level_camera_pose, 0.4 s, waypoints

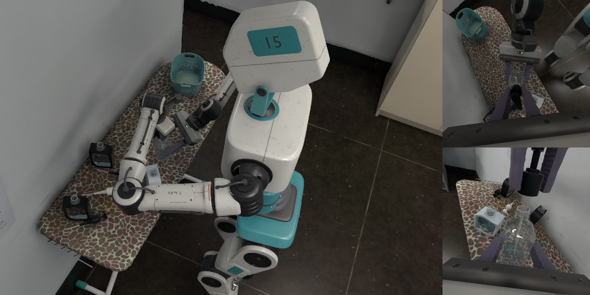R -101 1395 1086, -74 62 -26, -52 -28 81, 61. L -92 1260 1048, 4 94 34, 72 21 -66, 29. Base. Camera 2207, 8 78 62, 100 -10 0
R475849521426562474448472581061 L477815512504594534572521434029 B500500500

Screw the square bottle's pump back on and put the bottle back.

R475849522426562474448472581053 L477820514504594534572521434000
